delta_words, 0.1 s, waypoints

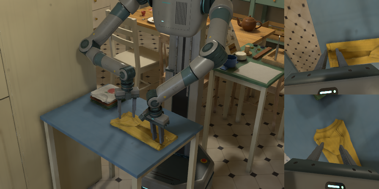R -77 1121 1756, -2 100 -5, 97 3 23, 67. L 91 1119 1534, 11 99 13, -75 0 66, 35. Base. Camera 1977, 0 49 87, 100 -1 0

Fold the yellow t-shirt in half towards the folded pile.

R right 59 up 16 near 18 tipnear 2 cw 12 close 12 L down 3 tipnear 1 ccw 1 B501501500
